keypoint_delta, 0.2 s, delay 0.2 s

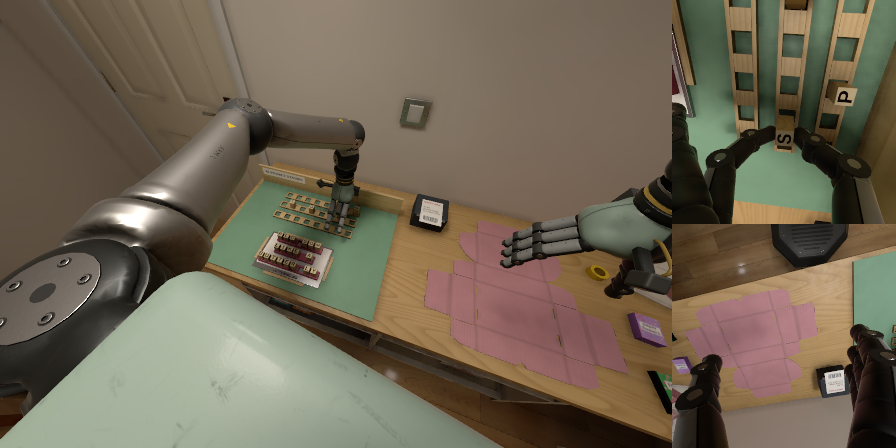R 366 337 162, 0 100 0, -88 0 47, 126, tips 0 -75 145, 23 74 147, 0 74 147, -23 74 147. L 22 645 544, -3 100 -8, 35 8 93, 13, tips 0 17 145, 23 -96 135, 0 -14 146, -23 -96 135. Base. Head 28 53. Camera 712, 0 80 60, 100 0 0

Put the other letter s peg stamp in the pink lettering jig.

R500500500 L487464493495498487513500509t500492497i500511507m500511496r500509506 B500500500
